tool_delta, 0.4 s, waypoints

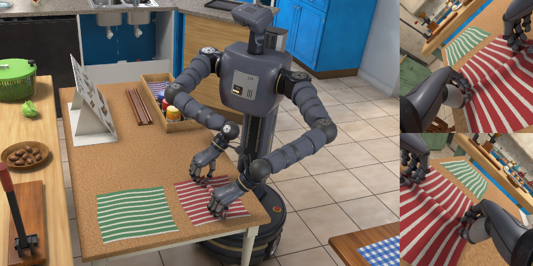R 67 1019 1317, -4 100 -7, -88 -7 -46, 19, tips 16 30 124, 21 63 125, 4 65 125, -12 64 122, -28 66 109. L 126 1021 1147, -8 100 2, 98 8 20, 11, tips 16 -38 123, 21 -63 125, 4 -65 125, -13 -61 122, -28 -63 109. Base. Camera 1035, 3 52 85, 100 -5 0

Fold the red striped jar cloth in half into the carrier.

R499499502495499500499t499500500i500501501m500500501r500498500l500498500 L499502501504500500506t499505501i500499500m500499500r500499500l500499500 B500500500
